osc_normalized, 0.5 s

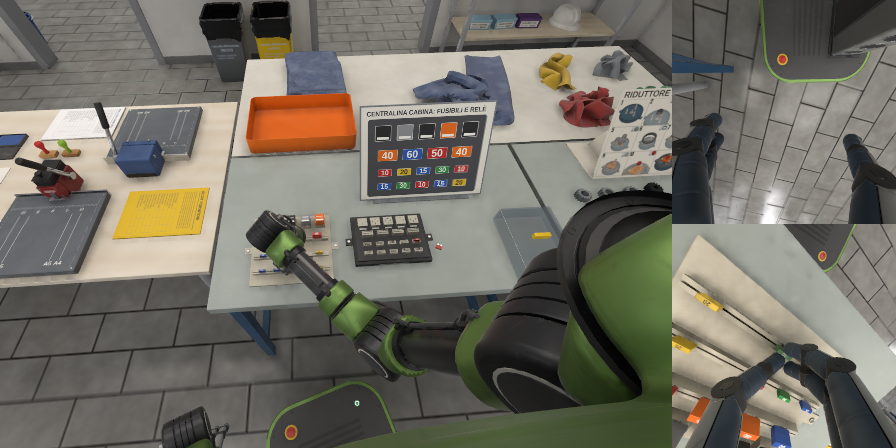R 521 -40 837, -5 15 -99, -47 87 16, 0, tips 0 -7 147, 12 9 148, -12 6 147. L 129 254 720, 4 2 -100, -99 11 -4, 126, tips 0 75 145, 12 -74 147, -12 -74 147. Base. Head -21 56. Camera 98 -24 1655, 52 -20 -83, -35 -94 0

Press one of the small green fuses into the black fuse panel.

[-0.026, -0.279, 0.250, 0.014, 0.017, 0.001, 1.00, 0.000, 0.074, -0.048, 0.000, -0.072, -0.035, 0.000, -0.052, -0.035, 0.000, 0.000, 0.000, 0.000, 0.000, 0.000, -1.00, 0.000, 0.000, 0.000, 0.000, 0.000, 0.000, 0.000, 0.000, 0.000, 0.000, 0.000, 0.000, 0.000, 0.000]
